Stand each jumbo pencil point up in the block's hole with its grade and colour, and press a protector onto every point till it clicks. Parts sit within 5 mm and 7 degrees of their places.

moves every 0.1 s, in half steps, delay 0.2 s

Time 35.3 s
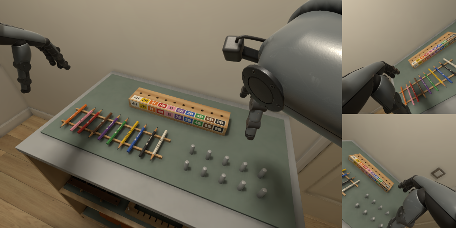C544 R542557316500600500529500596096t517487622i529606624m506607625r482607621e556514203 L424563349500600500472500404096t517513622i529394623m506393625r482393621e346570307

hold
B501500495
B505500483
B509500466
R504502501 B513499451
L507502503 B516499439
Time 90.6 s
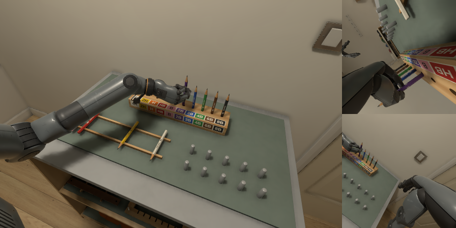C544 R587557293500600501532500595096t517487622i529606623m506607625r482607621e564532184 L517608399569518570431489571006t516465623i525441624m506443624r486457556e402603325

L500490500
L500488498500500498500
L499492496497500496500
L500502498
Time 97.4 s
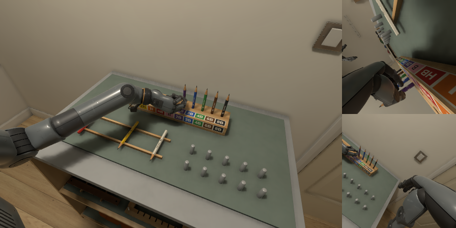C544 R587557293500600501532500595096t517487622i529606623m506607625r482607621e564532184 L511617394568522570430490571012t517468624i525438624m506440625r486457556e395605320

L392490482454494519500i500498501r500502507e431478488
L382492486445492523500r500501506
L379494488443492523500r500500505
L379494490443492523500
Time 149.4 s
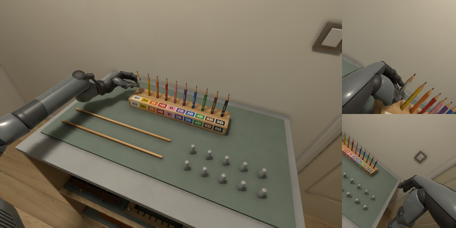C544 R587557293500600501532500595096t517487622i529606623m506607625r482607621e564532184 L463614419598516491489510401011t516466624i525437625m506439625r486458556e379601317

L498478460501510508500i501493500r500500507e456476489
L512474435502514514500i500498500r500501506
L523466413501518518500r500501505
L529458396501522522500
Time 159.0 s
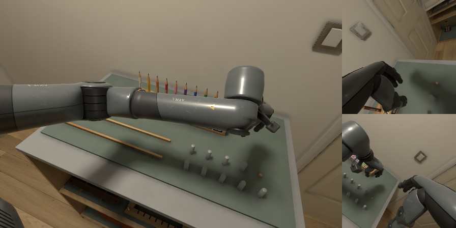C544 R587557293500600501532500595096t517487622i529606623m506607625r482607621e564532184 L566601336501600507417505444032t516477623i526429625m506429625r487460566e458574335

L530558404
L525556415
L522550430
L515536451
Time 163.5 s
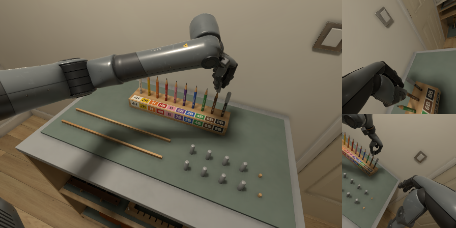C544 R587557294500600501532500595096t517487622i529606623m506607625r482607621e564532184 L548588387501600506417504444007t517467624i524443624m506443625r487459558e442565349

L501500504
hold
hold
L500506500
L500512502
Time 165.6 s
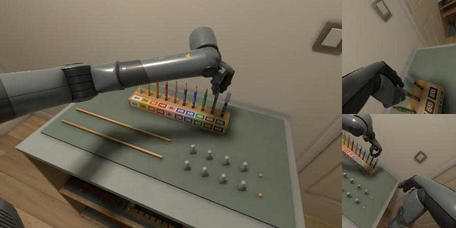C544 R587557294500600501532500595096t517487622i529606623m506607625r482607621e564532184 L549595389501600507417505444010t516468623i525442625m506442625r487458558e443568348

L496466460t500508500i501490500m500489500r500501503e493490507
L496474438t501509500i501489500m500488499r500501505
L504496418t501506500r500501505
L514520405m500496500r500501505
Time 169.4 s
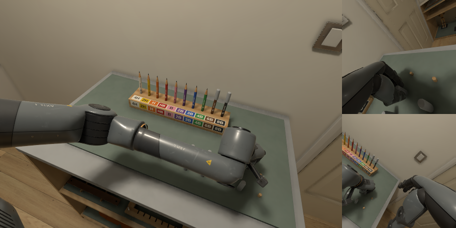C544 R587557293500600501532500595096t517487622i529606623m506607625r482607621e564532184 L567630330501600507417505444008t517467624i524442625m506443626r487460566e457585327

Lt501494498i500502499
L500494500t501496499m500503499r500500497
L498484502r500500497
L494464511
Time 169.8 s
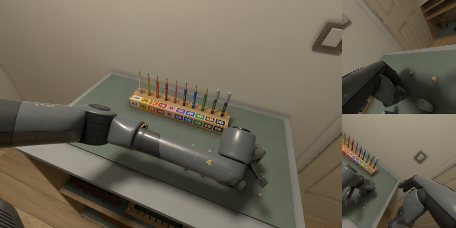C544 R587557293500600501532500595096t517487622i529606623m506607625r482607621e564532184 L567631330501600507417505444007t517466623i525441624m506444625r487460564e457585327

L485448523t500495499m500502499r500499498e488482528
L476432542
L465422560
L457418573
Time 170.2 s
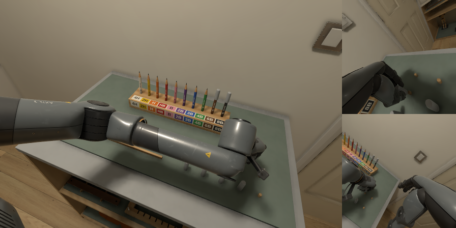C544 R587557293500600501532500595096t517487622i529606623m506607625r482607621e564532184 L565622333501600507417505444007t517467624i525441624m506444625r487459561e454582333

L452420580i500503499m500503499
L449426587t500494498
L446434593r500499499e452468542
L442444598t499495499m500502499
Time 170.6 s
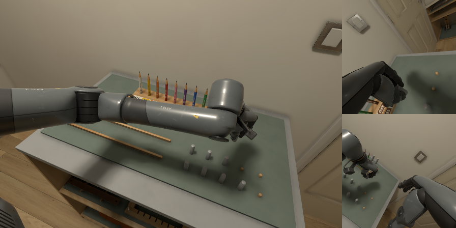C544 R587557293500600501532499595096t517487622i529606623m506607625r482607621e564532184 L556604350501600507417505444007t517466624i525441624m506444625r487459560e445577342

L443450600
L447458601r500500501
L457466600t501495499m500503499
L471476589t501494498
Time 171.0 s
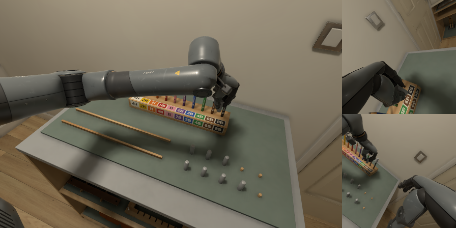C544 R587557294500600501532500595096t517487622i529606623m506607625r482607621e564532184 L543592371501600507417505444007t516467624i525442624m506444625r487458559e434571349

L487484573t501493498r500500499
L500492551i500503499m500504498
L507498529r500500498
L504502512i500504499
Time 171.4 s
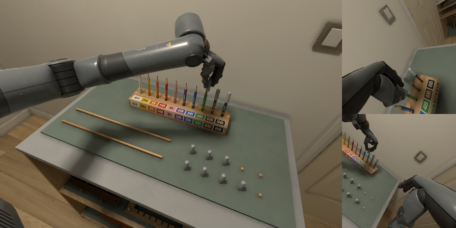C544 R587557294500600501532500595096t517487622i529606623m506607625r482607621e564532184 L538587389501600507417504444007t517466623i525441624m506444625r487458560e433566351

Lt500495499m500503499
L500500500i500503499
hold
Lm500502499r500500501
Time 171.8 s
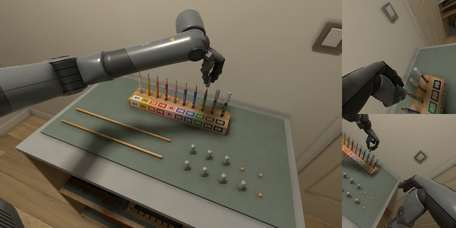C544 R587557293500600501532500595096t517487622i529606623m506607625r482607621e564532184 L538588392501600507417504444007t517466624i525442624m506444625r487458558e434566351

L500506502
L502512502
L502518502r500500501
L500524502
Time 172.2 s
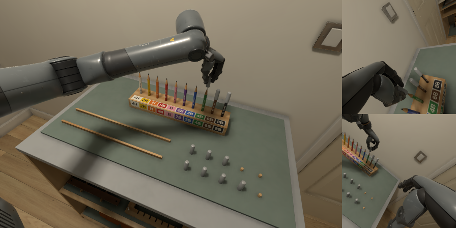C544 R587557293500600501532500595096t517487622i529606623m506607625r482607621e564532184 L539589392501600507417504444007t517466624i525442624m506444625r487458559e434566351

L498528500
L498530500
L500524498
L500516498
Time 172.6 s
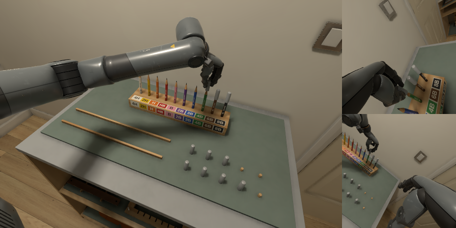C544 R587557293500600501532500595096t517487622i529606623m506607625r482607621e564532184 L539594392501600507417504444007t517466624i525442624m506444625r487458560e434569350

L500508498
hold
hold
Lt501496499i500502500
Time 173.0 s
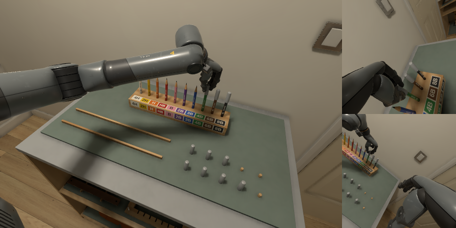C544 R587557293500600501532500595096t517487622i529606623m506607625r482607621e564532184 L539597392501600507417505444007t517466624i525442624m506444625r487458560e434570350

L500496500t500499500i500501500m500501500
L500490500t500501500i500499500m500499500
L500480500t500501500m500498500e499486506
L499468492t500502500i500498500m500498500
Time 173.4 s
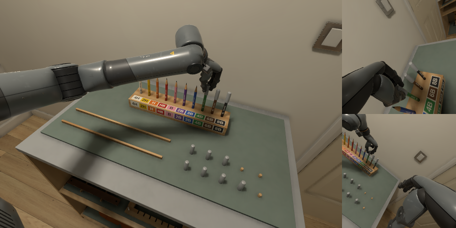C544 R587557294500600501532500595096t517487622i529606623m506607625r482607621e564532184 L539596392501600507417505444008t517467624i525441625m506444625r487458560e434570350

L497460480t500502500i500497500m500497500
L497464456t500505500i501494500m500493500r500500501
L498476432t500510500i501489500m500487500r500501504
L504496408t500508500i501491500r500501505
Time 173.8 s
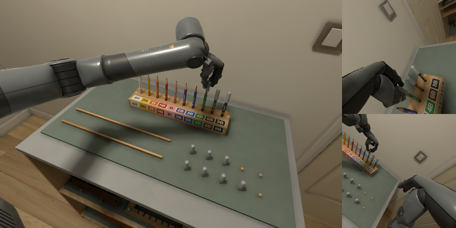C544 R587557294500600501532500595096t517487622i529606623m506607625r482607621e564532184 L539590389501600507418505444013t517469624i525439625m506441625r487458560e433567351

L514514395r500501505
L526530391
L534538394m500500499
L538544391e537522476
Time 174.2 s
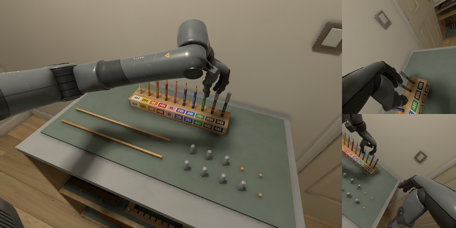C544 R587557293500600501532500595096t517487622i529606623m506607625r482607621e564532184 L541590369501600507418505444032t517477624i526429625m506429625r487459565e434573349

L540546393r500500501
L541548397
L539550397
L537554399
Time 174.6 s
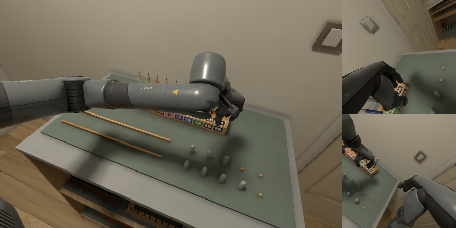C544 R587557294500600501532500595096t517487622i529606623m506607625r482607621e564532184 L549600345501600507417505444032t516478624i526429625m506429624r487459566e443578342

L537558401
L533556412
L527550429e531512467
L519536451
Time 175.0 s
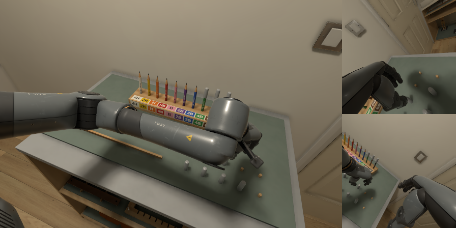C544 R587557293500600500532500595096t517487622i529606623m506607625r482607621e564532184 L558612323501600507417505444032t516478624i526429625m506429624r487459567e452583332

L512522470
L504510485
hold
hold
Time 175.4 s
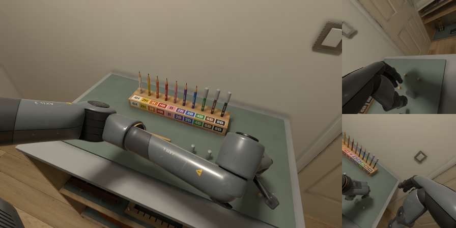C544 R587557293500600501532500595096t517487622i529606623m506607625r482607621e564532184 L561619313501600507417505444032t516478624i526429625m506429624r487459567e456584329

hold
L500508500t500496499i500502500m500502500
L500518500t500493499i500505500m500504500
L500528500t500494500m500504500
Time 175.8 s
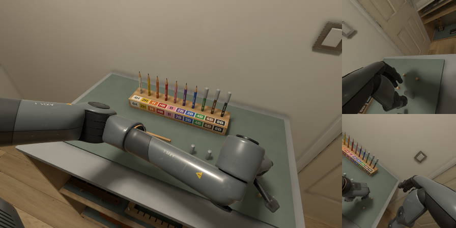C544 R587557293500600501532500595096t517487622i529606623m506607625r482607621e564532184 L561619313501600507417505444032t516478624i526429625m506429624r487459567e456585328

L500536502i500505500m500504500
L500538502t500497500i500505500m500504500
L500534500t500496500i500505500m500504500
L498526500t500495500i500505500m500504500
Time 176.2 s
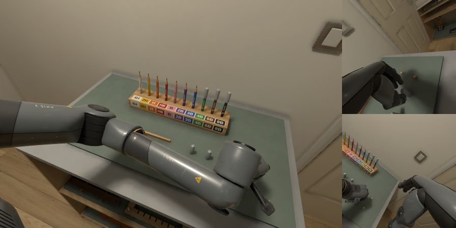C544 R587557293500600501532500595096t517487622i529606623m506607625r482607621e564532184 L561626313501600507417505444021t517472624i525434625m506434624r487459567e455587327

L498516500i500505500m500504500
L500508500t500496500i500505500m500504500
L500502500t500495500i500505500m500504500
Lt500499500i500502500m500505500
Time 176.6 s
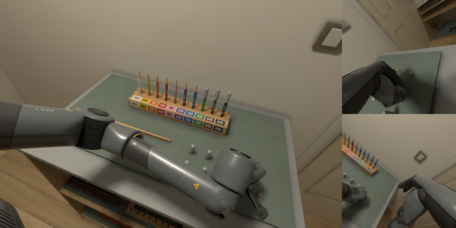C544 R587557293500600501532500595096t517487622i529606623m506607625r482607621e564532184 L561631313501600507417505444011t517467624i525440625m506439624r487459567e454588326

Lt501497499i500502499m500501500
Lt501493497i500503498m500502498r500500497
Lt501493498i500502499m500500499
L500492500i500503499m500502499r500500497
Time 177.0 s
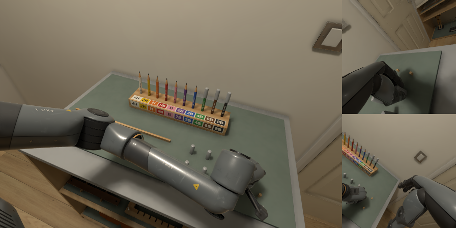C544 R587557293500600501532500595096t517487622i529606623m506607625r482607621e564532184 L561631313501600507417505444008t517466624i524442625m506441625r487459566e454588326

L498482502r500500497
L492466513i500504499m500503499r500500497
L486452530t500495499r500500497e488482528
L476438552r500499498
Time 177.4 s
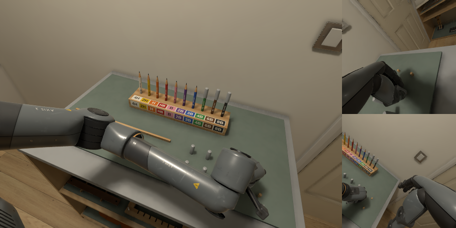C544 R587557293500600501532500595096t517487622i529606623m506607625r482607621e564532184 L561628314501600507417505444007t517465623i524442624m506440625r487459563e454587328

L466430570
L459426585t501494498m500503499r500499499
L454426594t501493498
L453432600r500500499
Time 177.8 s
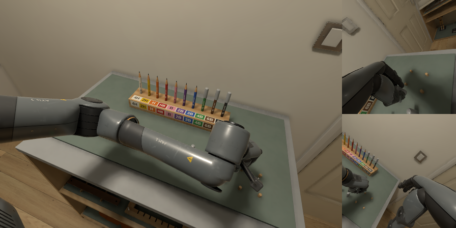C544 R587557293500600501532500595096t517487622i529606623m506607625r482607621e564532184 L555614326501600507417505444007t516465624i524443624m506441624r487458560e447583337

L451440605r500500499e448466544
L448448607m500504498
L446454610r500500499
L446460611
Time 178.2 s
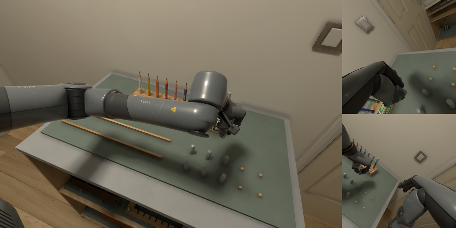C544 R587557293500600501532499595096t517487622i529606623m506607625r482607621e564532184 L544600349501600507417505444007t516465623i524443625m506441625r487458559e435576346

L447464613
L453468613
L462472607
L476480595
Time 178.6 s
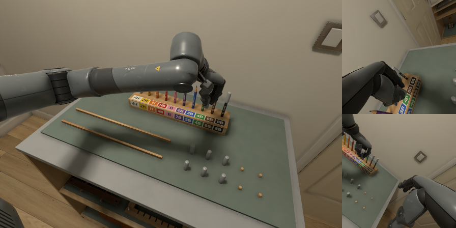C544 R587557293500600501532499595096t517487622i529606623m506607625r482607621e564532184 L533591374501600507417505444007t516465623i524443625m506441624r487458558e424571351

L490488578
L500496555
L507500531
L504502514
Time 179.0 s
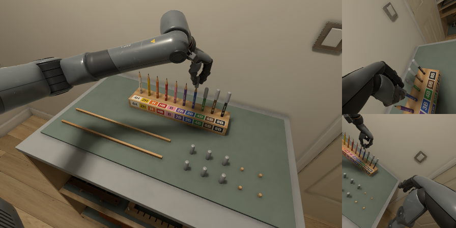C544 R587557294500600501532500595096t517487622i529606623m506607625r482607621e564532184 L528588393501600506417504444007t516465623i524443625m506441624r487458558e424567353

hold
hold
L502506498
L502512498
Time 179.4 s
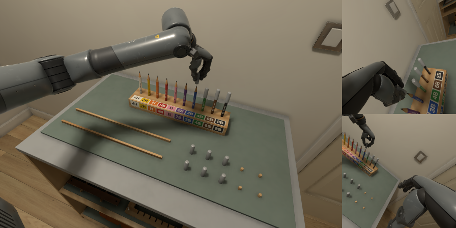C544 R587557293500600501532500595096t517487622i529606623m506607625r482607621e564532184 L529588396501600507417504444007t516465623i524443625m506441624r487458558e425567353

L502520498
L502526498e496506499
L500530500e496506499
L498528500
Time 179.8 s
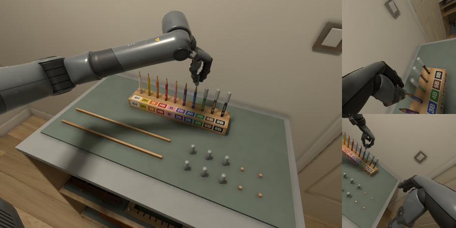C544 R587557293500600501532500595096t517487622i529606623m506607625r482607621e564532184 L529591395501600507417505444007t516465623i524443625m506441624r487458558e425568353

L500522500
L500516500
hold
hold
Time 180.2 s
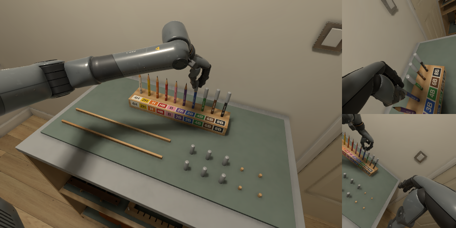C544 R587557294500600501532500595096t517487622i529606623m506607625r482607621e564532184 L529597396501600507417505444007t516465623i524443625m506441624r487458558e424570352

L500500500
hold
hold
hold
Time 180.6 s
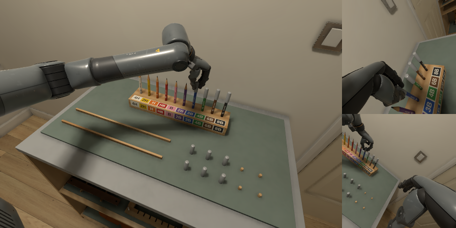C544 R587557293500600501532500595096t517487622i529606623m506607625r482607621e564532184 L529597396501600507417505444007t516465623i524443625m506441624r487458558e424570352

L500498500t501497499i500502499m500502499
L500496500t500499500i500501500m500501500
L500490500t500501500i500499500m500499500
L500482498t500501500i500498500m500498500
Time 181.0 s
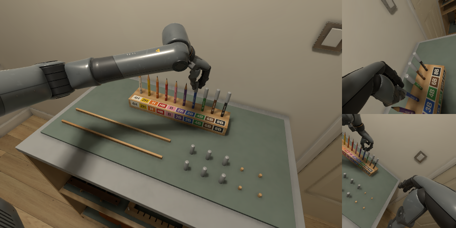C544 R587557293500600501532500595096t517487622i529606623m506607625r482607621e564532184 L529597396501600507417505444008t516466624i524443624m506441624r487458558e424570352

L498470490t500502500i500497500m500497500
L499460480t500503500i500497500m500497500
L500464458t500508500i501490500m500491500r500501503
L500476435t500509500i501489500m500491500r500501505
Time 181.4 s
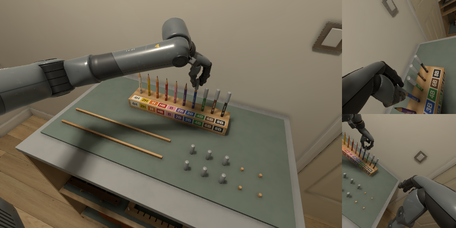C544 R587557294500600501532500595096t517487622i529606623m506607625r482607621e564532184 L529591393501600507417505444013t516468624i525440625m506438624r487458558e424568353

L509500416r500501506
L522520404t501504500r500501505
L535540399
L546548404r500500502e536524482
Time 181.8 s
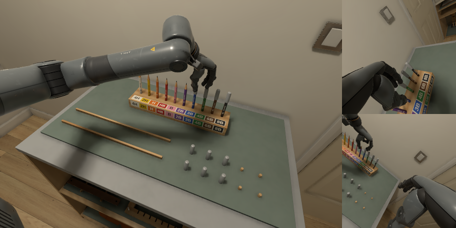C544 R587557293500600501532500595096t517487622i529606623m506607625r482607621e564532184 L531590376501600507418505444031t516477624i526429625m506429624r487460564e424571351

L552556405
L552556407
L549562410
L548564416
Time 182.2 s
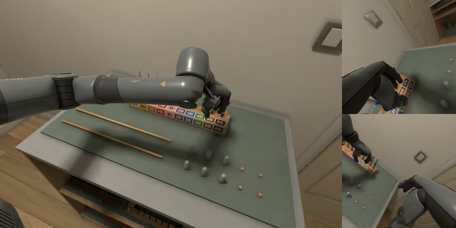C544 R587557294500600501532500595096t517487622i529606623m506607625r482607621e564532184 L542602355501600507417505444032t517477624i526429625m506429624r487460566e433577346

L541562425
L535556438
L524542458
L514526474
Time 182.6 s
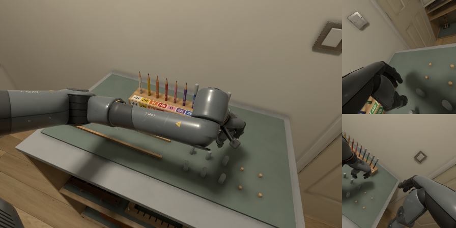C544 R587557293500600501532500595096t517487622i529606623m506607625r482607621e564532184 L552615338501600507417505444032t517477624i526429625m506429624r487460566e442583339

L504512489
L499504496
hold
hold
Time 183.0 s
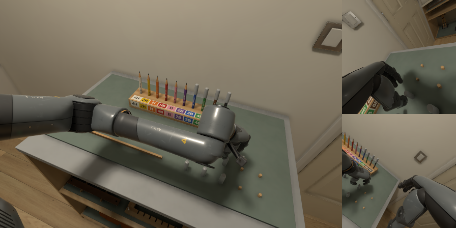C544 R587557293500600501532500595096t517487622i529606623m506607625r482607621e564532184 L554619335501600507417505444032t517477624i526429625m506429624r487460566e444585336

L500506500t500496500i500503500m500502500
L500516500t500494500i500505500m500504500e498500502
L500528500m500504500
L500536502t500495500i500505500m500504500
L500538500t500495500i500505500m500504500
